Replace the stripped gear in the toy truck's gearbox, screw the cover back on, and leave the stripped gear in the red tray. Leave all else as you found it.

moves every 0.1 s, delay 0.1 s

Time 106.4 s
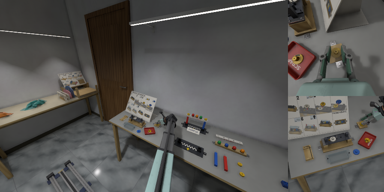C525 R541686479451565558577500564030e560647422

hold
R500501500
R500500500500500500470
hold
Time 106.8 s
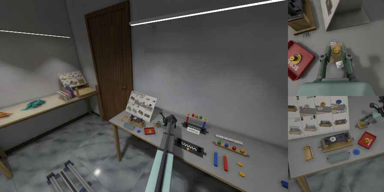C525 R541687479451565558576500564028e560648422

hold
hold
hold
hold
R500493500
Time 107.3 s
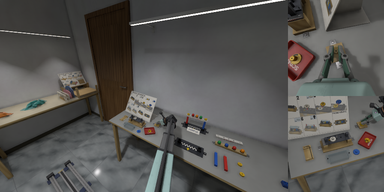C525 R541687479451565558576500564012e560648422

R499485500
R493473501500499500500
R484466502499498500500
R470463505499496500500
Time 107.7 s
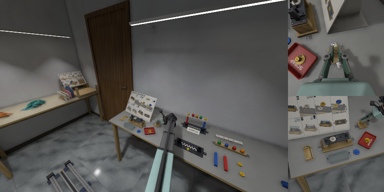C525 R540681479451565558576500565012e559644422

R457465507500494499500
R449469509500492500500
R444473510500492500500
R442479511500492500500
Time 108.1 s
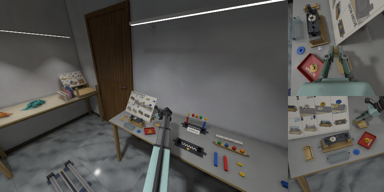C525 R522667482446566553570500571012e546631428

R440486511500492500500
R440492511500492501500
R439496510500492501500
R439499510500492501500
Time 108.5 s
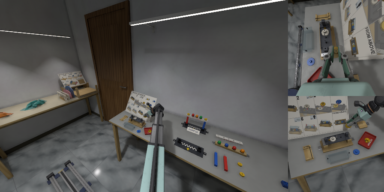C525 R503663486442566548564500577012e534627433

R441500510501492501500
R455505508501494501500
R472510505501495501500
R488509502
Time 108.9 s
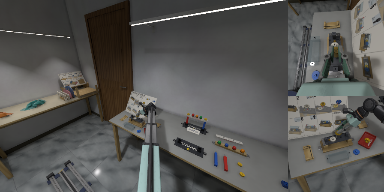C525 R484665490437565543557500582012e517629440

hold
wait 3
R499501500
R499503500
R500505500499500499500
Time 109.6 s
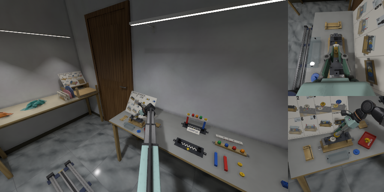C525 R483666490436564542555500583012e517630441

R500506499
R500506499
R500507500
R500507500
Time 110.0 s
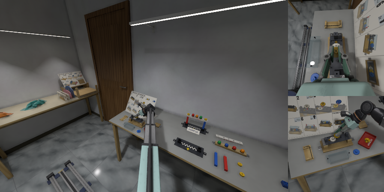C525 R483668490437565542556500583012e516631441

R500506500
R500506500
R500506500
R500506500
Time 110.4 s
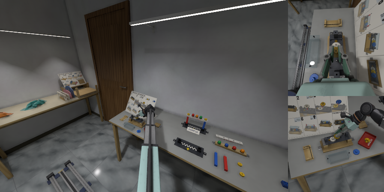C525 R483670490437565542555500583012e516633441

R500506500
R500506500
R500506500
R500504500
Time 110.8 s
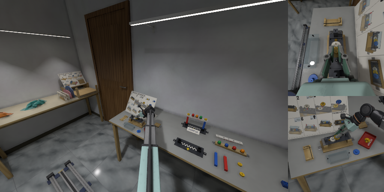C525 R483673490437565542556500583012e516635441

hold
R500502500500500500500
hold
hold
R500502500500500500518
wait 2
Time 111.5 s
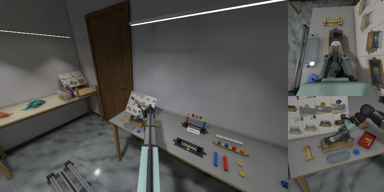C525 R483673490437565542556500583012e517636441

hold
hold
hold
R500495500
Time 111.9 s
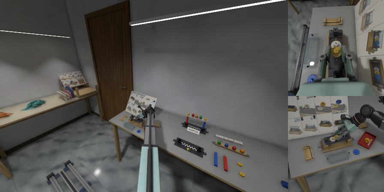C525 R483674490437565542556500583030e517637441

R500486500
R501476494
R503468483
R507472467
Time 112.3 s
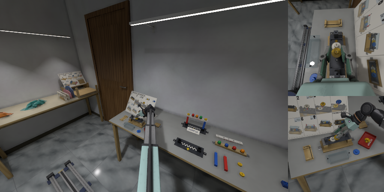C525 R483668489437565542556500583030e517633440

R509485452500501499500
R511502444
R511515441
R511527447499501500500
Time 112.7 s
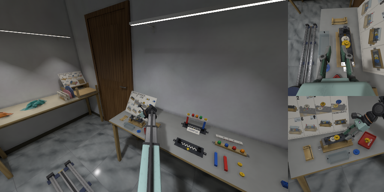C525 R486664472438565543556499583030e518627426

R509538456
R506542468
R504538480499500499500
R503525489
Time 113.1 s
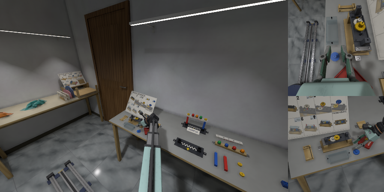C525 R488677457438566543557500582030e520637409

R502513496
hold
R500501500
hold
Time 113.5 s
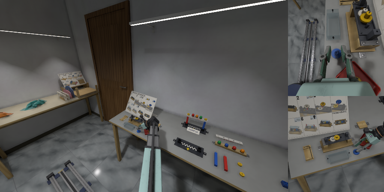C525 R489682455438566543557500582030e521643406

hold
R500504500
R500509500
R500514500
R500516500
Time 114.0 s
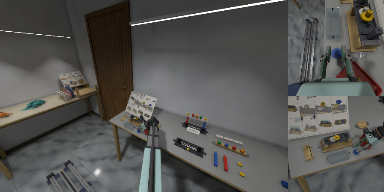C525 R489683455439566542557500582030e521644406

R500516500
R500514500
R500509500
hold
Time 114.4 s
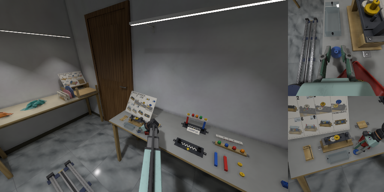C525 R489689455438566542557500582030e521648406

hold
R500500500500500500470
hold
hold
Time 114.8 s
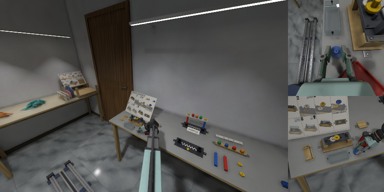C525 R489689455438566542557500582027e521649406

hold
hold
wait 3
R500492500
R500481501
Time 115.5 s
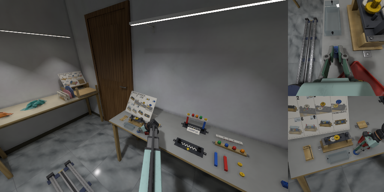C525 R489689455438566543557500582013e521649406

R500465504
R499453509
R499447516
R499449525
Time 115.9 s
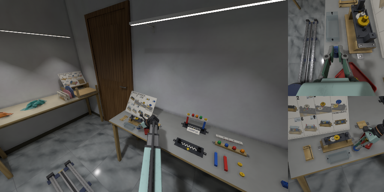C525 R489677457439567542557500582013e521640408

R498462538501499501500
R498477550
R497489557
R498497557500499500500
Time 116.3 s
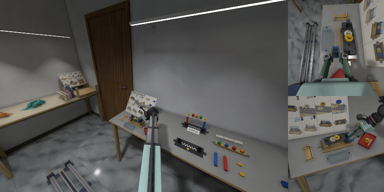C525 R488664471438566542556500583013e521628420

R498505544
R499510528
R499509512
hold
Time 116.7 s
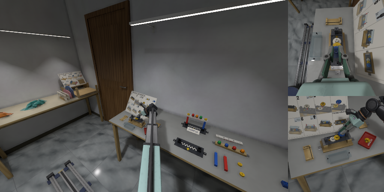C525 R488666485438566541555500583013e521628437

hold
hold
R500501500
R500502500
R501504500
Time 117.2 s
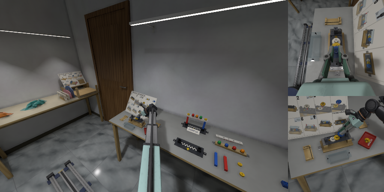C525 R488666486438566542556500583013e521630437

R501506500
R500507500
R500507500
R500507500
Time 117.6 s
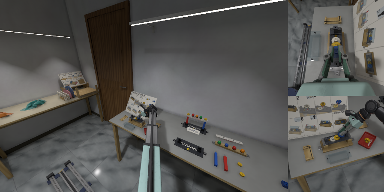C525 R488668486438566542556500583013e521631437

R500507500
R500507500
R500506500
R500505500
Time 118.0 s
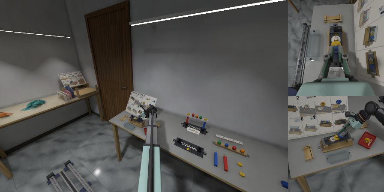C525 R488671486438566542556500583013e521633437

R500504500
hold
hold
R500500500
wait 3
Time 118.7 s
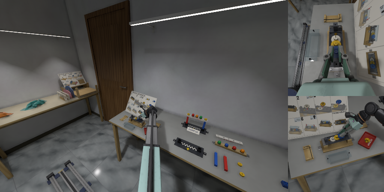C525 R488672486438566542556500583013e521634437

R500500500500500500517
hold
hold
hold
hold
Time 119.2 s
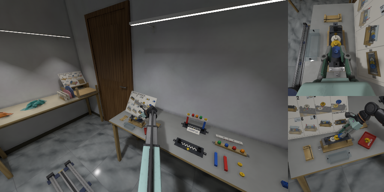C525 R488672486438566542556500583030e521634437

hold
R500497500
R500488500
R494480497500500500510
R481476489
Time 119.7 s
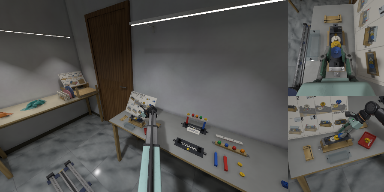C525 R488669486438566542556500583030e521633437

R466481480500500501500
R454493472
R450509470501500501530
R453527472
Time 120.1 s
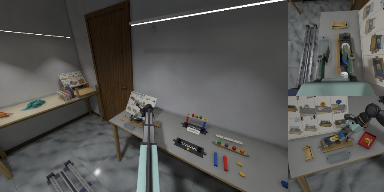C525 R476664479437566542556500583043e512628432

R462536477501500501500
R474536485
R485528491
R493516496
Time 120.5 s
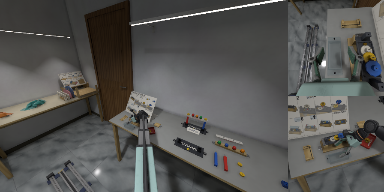C525 R463675472437565543556500583070e500637423

hold
hold
hold
R501505500
R501511500
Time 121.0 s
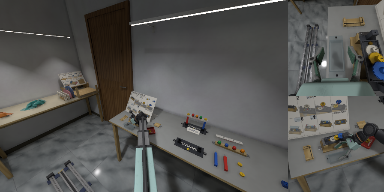C525 R462678471437565543556500583070e499641422

R501516500
R500519500
R500518500
R500516500
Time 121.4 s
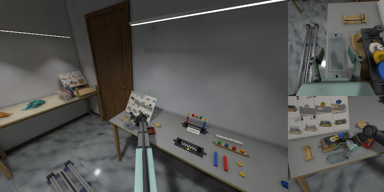C525 R462683471437565543556500583070e499645422

R500510500
hold
hold
R500500500500500500460
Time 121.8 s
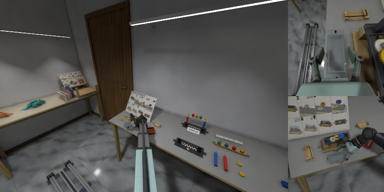C525 R462687471437565543556500583070e499648422

R500500500500500500460
R500500500500500500460
R500500500500500500460
R500500500500500500460
R500500500500500500490
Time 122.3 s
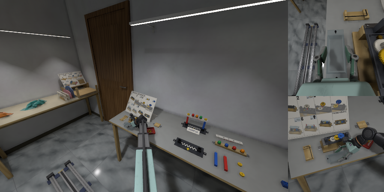C525 R462687471437565543556500583053e499648422

R500500500500500500490
R500500500500500500490
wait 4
R500493500
R500483500
R500468500
R501457500
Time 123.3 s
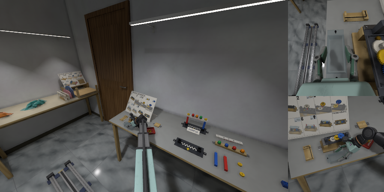C525 R462685471437565543556500583053e499646422

R502451502
R505451504
R512458513
R520468522500500501500
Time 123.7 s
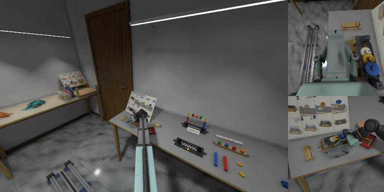C525 R463669472437565543556500583053e499633422

R528482530
R531492534
R533498535
R531501533
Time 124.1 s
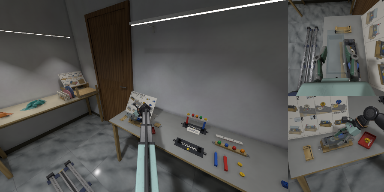C525 R473660482436564542556500583053e510625435

R525507525
R515511515
R507510507
hold
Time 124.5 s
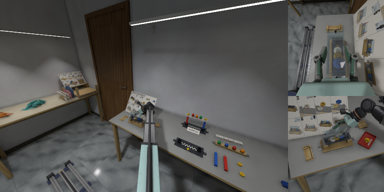C525 R481662490436564542556500583053e515627441

hold
hold
R500500500
R500502500
R500504500
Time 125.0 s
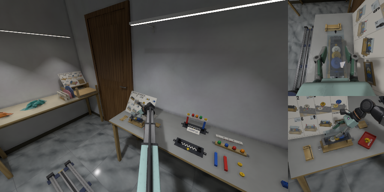C525 R481664491436564543556500583053e516628441

R500505500
R500506500
R500506499
R500506499
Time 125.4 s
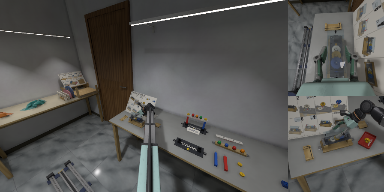C525 R481666491436564543556500583053e516630441

R500506500
R500506500
R500506500
R500506500
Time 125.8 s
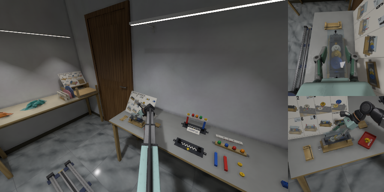C525 R481668491436564543556500583053e516632441

R500506500
R500506500
R500506500
R500506500
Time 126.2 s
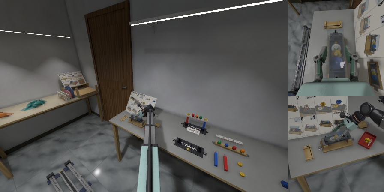C525 R481670490436564543556500583053e516634441

R500506500
R500505500
hold
hold
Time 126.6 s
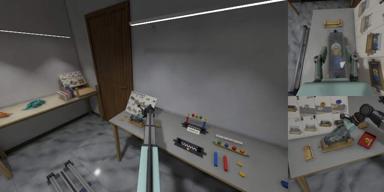C525 R481672491436564543556500583053e516635441

R500501500500500500517
hold
hold
R500501500
hold
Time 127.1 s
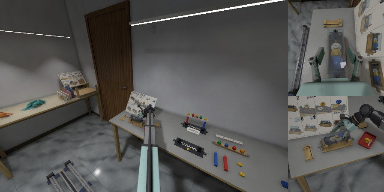C525 R481672490437564543556500583070e516636441

hold
R500498500
R500490500
R500480500500499499500
R501471500503496497500
R501468499506492494500
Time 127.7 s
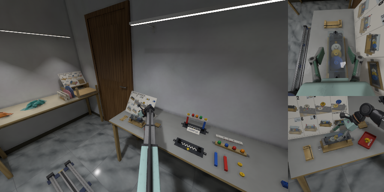C525 R481669490437565542556500583070e516633441

R502475498511486489500
R502483498515481484500
R503491498518476481500
R503494498520474480460
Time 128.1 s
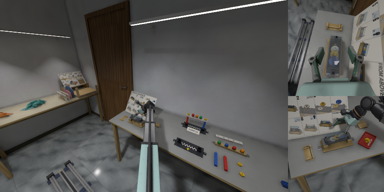C525 R482660490439568541542484589070e515624442

R504496498521471479460
R504498498521469478460
R505499498521466477460
R505499497522463476467
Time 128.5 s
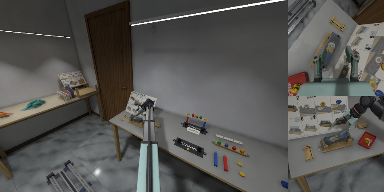C525 R483658489443573538502455589046e514619443

R505499497522461475500
R504500497522459475500
R505501497522456475500
R505501496521454475500
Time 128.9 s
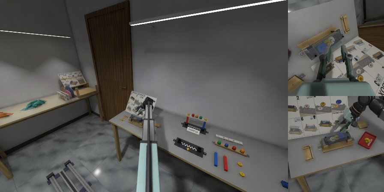C525 R485658488451581533443442558030e512615445

R505501496521451475500
R505501496520449475500
R506502497520446475500
R506502496519444475500
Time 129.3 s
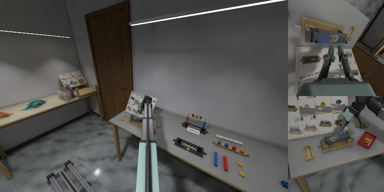C525 R487659487459587527409458498013e509612447

R506502496517442476500
R506503496515441477500
R506503497514440478500
R506503496513439479500
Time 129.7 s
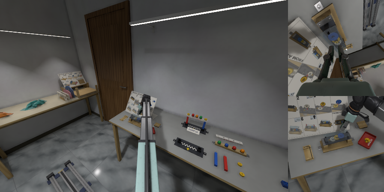C525 R489659485468593521423487438013e507610449

R506502496511438480500
R507502496509437481500
R507503496507436483500
R506503496505436484500
